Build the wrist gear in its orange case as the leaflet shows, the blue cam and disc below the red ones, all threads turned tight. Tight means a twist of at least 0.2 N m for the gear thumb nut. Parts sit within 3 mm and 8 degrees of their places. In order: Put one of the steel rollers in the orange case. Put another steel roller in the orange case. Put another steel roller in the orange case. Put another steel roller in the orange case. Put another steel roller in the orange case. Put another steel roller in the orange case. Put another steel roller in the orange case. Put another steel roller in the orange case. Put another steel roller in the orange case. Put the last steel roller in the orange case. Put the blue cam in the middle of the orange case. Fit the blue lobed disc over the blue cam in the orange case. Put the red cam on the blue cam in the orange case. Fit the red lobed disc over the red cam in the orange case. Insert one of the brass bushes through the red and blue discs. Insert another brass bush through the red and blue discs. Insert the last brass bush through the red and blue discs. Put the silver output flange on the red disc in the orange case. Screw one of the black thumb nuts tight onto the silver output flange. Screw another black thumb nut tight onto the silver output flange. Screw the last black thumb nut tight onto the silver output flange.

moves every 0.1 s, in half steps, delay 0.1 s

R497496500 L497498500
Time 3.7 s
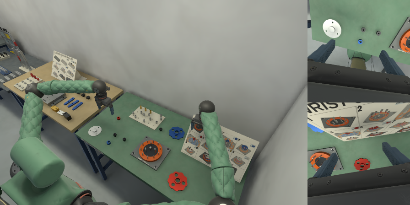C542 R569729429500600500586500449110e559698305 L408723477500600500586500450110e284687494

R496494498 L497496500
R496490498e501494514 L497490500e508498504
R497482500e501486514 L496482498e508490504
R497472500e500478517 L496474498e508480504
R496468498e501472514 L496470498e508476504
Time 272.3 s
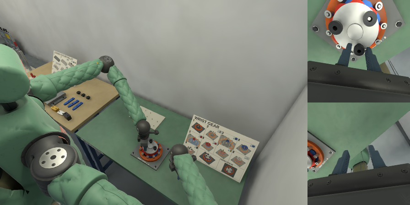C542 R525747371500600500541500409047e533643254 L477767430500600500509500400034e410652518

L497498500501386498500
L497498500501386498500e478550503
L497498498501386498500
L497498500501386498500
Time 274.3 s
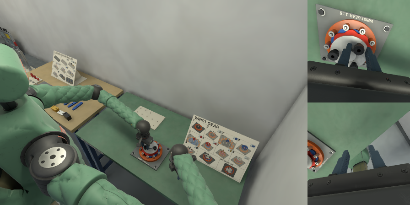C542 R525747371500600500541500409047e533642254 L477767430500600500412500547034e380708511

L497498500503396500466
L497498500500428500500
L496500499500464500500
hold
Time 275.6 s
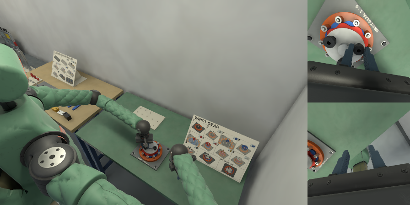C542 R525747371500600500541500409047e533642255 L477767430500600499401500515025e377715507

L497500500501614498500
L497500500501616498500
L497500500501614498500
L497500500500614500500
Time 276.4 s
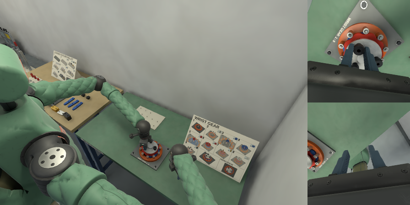C542 R525747371500600500541500409047e533643254 L477767430500600499522501597025e390690518

L496500502500614500500
L496500502500614500500e536442502
L496500502501614498500
L498500503503618500500
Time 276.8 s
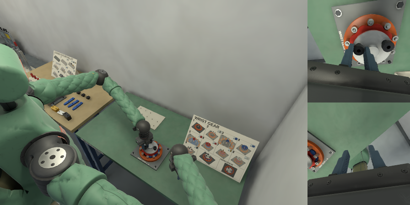C542 R525747370500600500541500409047e533643254 L477768430500600499587500549025e395678520

L498500503502614501500
L498500503502614501500
L498500503500612500500
L498500503501616498500
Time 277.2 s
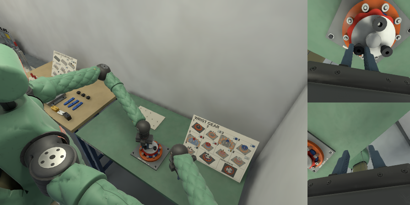C542 R525747370500600500541500409047e533642255 L477768429500600499596500470025e401667520

L498500503501616498500e537450488
L498498503503616500500
L498498503503616500500
L498498503500616500500
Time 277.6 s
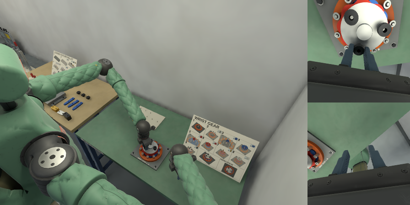C542 R525747371500600500541500409047e533642255 L477768429500600500542500409025e407657519

L498498503500614500500
L498498503503608500510
L498498503503576500509
L498498503501538498500
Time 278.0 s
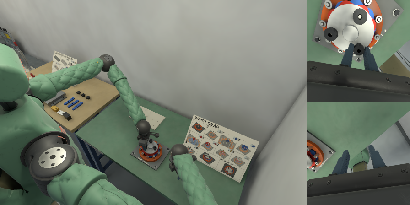C542 R525747371500600500541500409047e533642255 L477768430500600500466500406027e412648517

L497498500
hold
hold
hold
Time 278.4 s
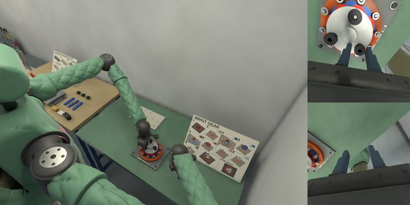C542 R525747371500600500541500409047e533642254 L477768430500600500458500409034e413646516

hold
hold
L497498500500454500500e498518499
L496498499500408500500
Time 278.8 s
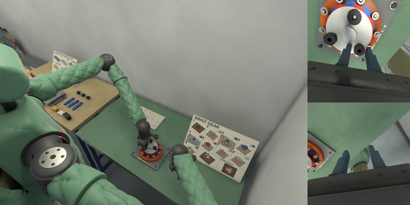C542 R525747370500600500541500409047e533642254 L477768430500600500461500408034e413646516

L496498499500390500500
L497498500500386500500
L497498500500386500500
L498498499501386498500
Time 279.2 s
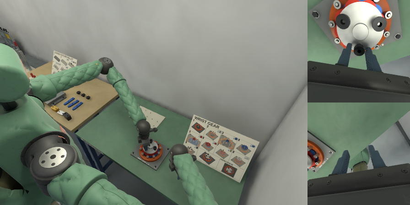C542 R525747371500600500541500409047e533642254 L477768430500600500538500407034e408654518

L497498500501386498500e482548501
L496498499501386498500
L496498499500384500500
L498498499498386499500
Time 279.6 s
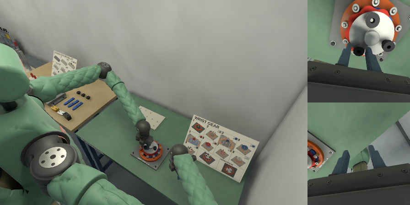C542 R525747371500600500541500409047e533642254 L477768430500600500594500465034e403664519

L497498500501386498500e480550497
L497498500501388498500
L498498499501388498500
L497498500500386500500
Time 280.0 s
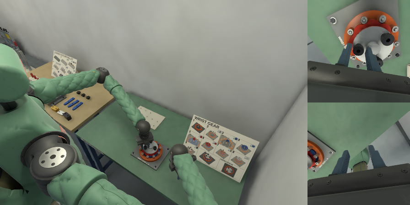C542 R525747371500600500541500409047e533642254 L477768430500600500589500545034e398674520

L496498499500386500500
L496498499501388498500e480552487
L497498498501388498500
L498496499501384498500
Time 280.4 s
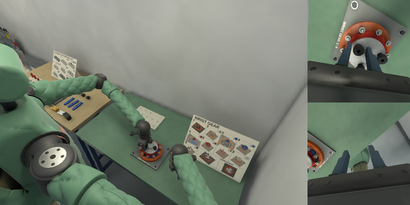C542 R525747371500600500541500409047e533642254 L477768430500600500527500596034e391686518

L497498500500386500500
L497498500501388498500
L497500500501388498500e481554478
L497498500500388500500
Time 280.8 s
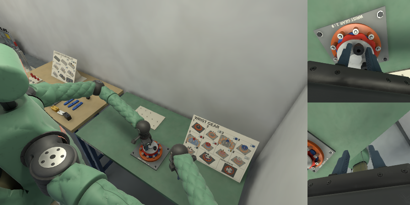C542 R525747371500600500541500409047e533642254 L477768430500600500448500585034e385698515

L498496499500386500500
L497498498500386500500
L497498498501386498500
L497498500503392500466
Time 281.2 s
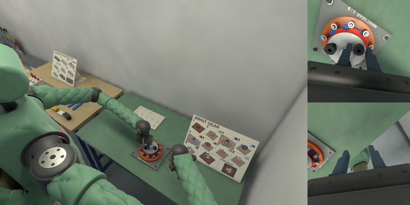C542 R525747371500600500541500409047e533643254 L477768430500600499402500519034e379710510

L497498500500426500500e492534474
L497500500500464500500
hold
hold
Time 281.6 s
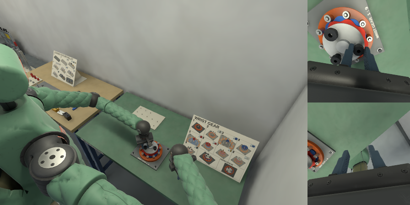C542 R525747370500600500541500409047e533642254 L477768429500600500404500474025e376718505

hold
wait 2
L498498503501546498500
L498498503501592498500
L498498503500612500500
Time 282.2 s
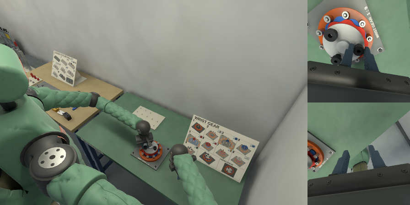C542 R525747371500600500541500409047e533643255 L477768429500600500401500485025e376717506

L498498503500616500500
L499498502501616498500
L499498502501614498500e539436525
L499498502501616498500
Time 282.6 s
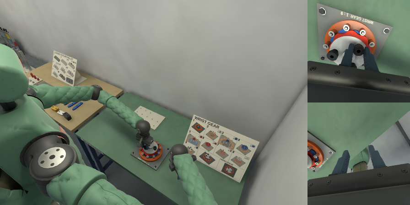C542 R525747371500600500541500409047e533643255 L477768429500600499421500561025e382705512

L499498502501618498500
L499498502501618498500
L499498502501616498500
L499498502501618498500e538438509
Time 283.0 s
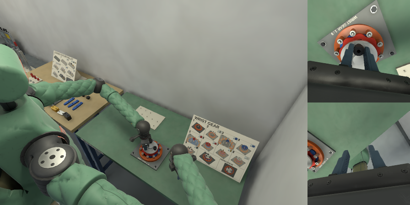C542 R525747371500600500541500409047e533643254 L477768430500600500491500600025e388693517

L499498502501614498500
L499500502500616500500
L500498500500618500500
L498498499500618500500
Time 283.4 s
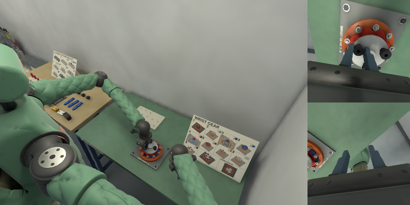C542 R525747371500600500541500409047e533643254 L477768430500600500567500574025e394681519

L498498499500618500500e537446498
L497498500500616500500
L497498500500616500500
L497498500500618500500e533450493
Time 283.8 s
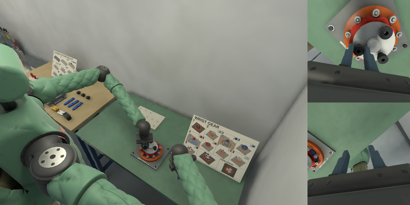C542 R525747371500600500541500409047e533643254 L477768430500600500600500501025e400670520

L497498500500616500500
L497498500500614500500
L497498500500614500500
L497498500500614500500e534456486
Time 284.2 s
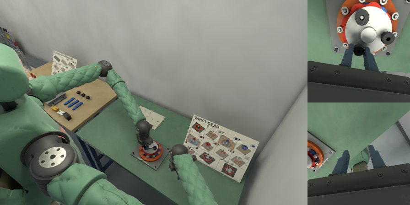C542 R525747370500600500541500409047e533642254 L477768430500600500567500426025e406659519

L496498502500612500500
L496498502500612500500
L496498502500608500510
L496498502500576500509e523472487
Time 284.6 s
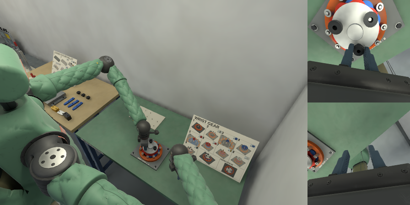C542 R525747370500600500541500409047e533642254 L477768429500600500492500400025e411650517

L496498502501536498500
L496498502501512498500
hold
hold
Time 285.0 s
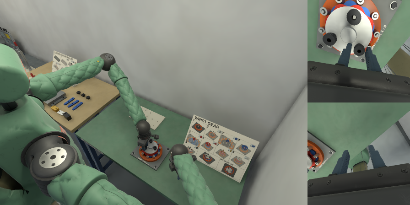C542 R525747371500600500541500409047e533643255 L477768430500600500457500410034e413645516

hold
hold
hold
L497498500500454500500
L497498500500408500500
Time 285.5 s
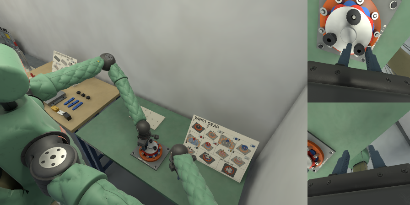C542 R525747371500600500541500409047e533642254 L477768430500600500457500410034e414645516

L496498499500388500500
L497498500500386500500
L497498500500386500500e481546505
L498498499501386498500
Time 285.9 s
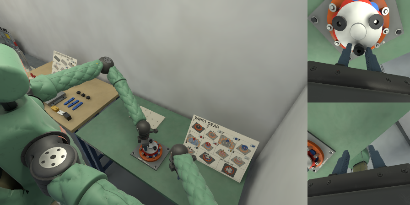C542 R525747371500600500541500409047e533642254 L477768430500600500528500404034e409654518

L497498500501388498500
L496498499500386500500
L497496500500388500500
L496498499501388498500
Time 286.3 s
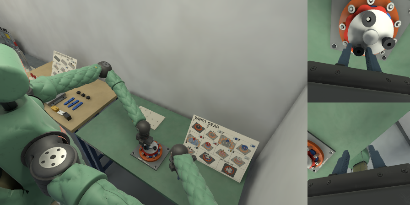C542 R525747370500600500541500409047e533642254 L477768430500600500590500456034e403664519

L496500499501386498500e480550497
L498498499501388498500
L498496499501388498500
L497498500501386498500
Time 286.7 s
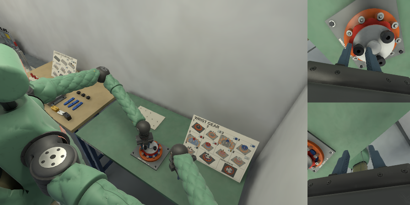C542 R525747371500600500541500409047e533642254 L477768430500600500594500535034e398674520

L497498500498386499500
L497498500498388499500e479554489
L496498499501388498500
L498498499503386500500
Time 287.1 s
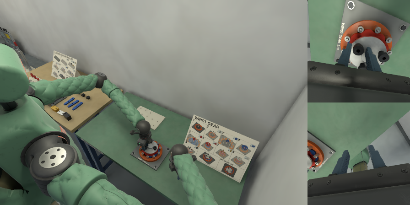C542 R525747371500600500541500409047e533643254 L477768430500600499538501593034e391685519

L498500499500386500500
L497498500500388500500
L496498499501386498500e477556477
L496498499501388498500
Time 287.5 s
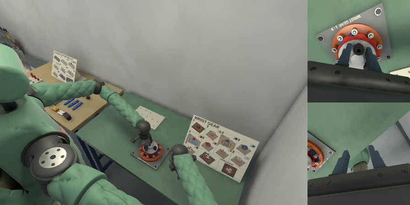C542 R525747371500600500541500409047e533643254 L477768430500600500457500590034e386698515

L497498500500388500500
L497498500500384500500
L498498499500386500500e482558464
L497498498501392498466
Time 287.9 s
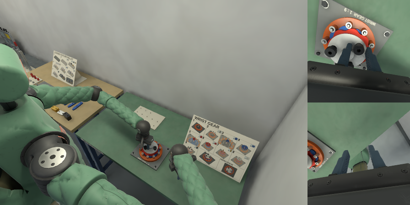C542 R525747371500600500541500409047e533642254 L477768430500600499405500530034e379710510

L498498499503426500500
L497498500502462501500
L497498500500488500500
hold
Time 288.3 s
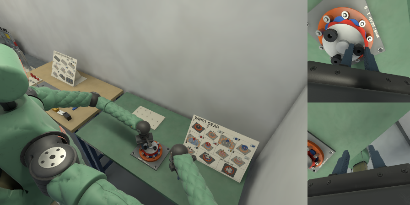C542 R525747370500600500541500409047e533642254 L477768430500600500403500475025e376718505

hold
hold
hold
L497498500500546500500
L497498500500592500500
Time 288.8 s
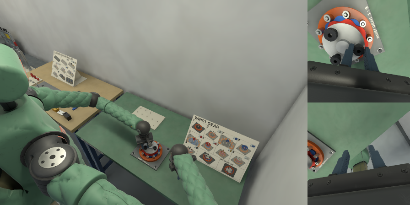C542 R525747371500600500541500409047e533642255 L477768430500600500403500477025e376718505

L499498502500614500500
L499498502500614500500e538434532
L499498502500614500500
L499498502501614498500
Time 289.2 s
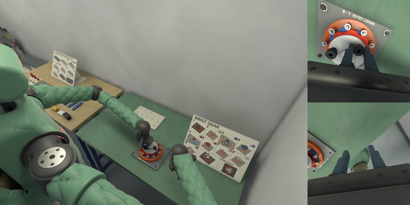C542 R525747371500600500541500409047e533642255 L477768430500600499416500554025e381707511

L499498502501614498500
L499498502501616498500
L499498502500614500500
L499498502500614500500e536440512
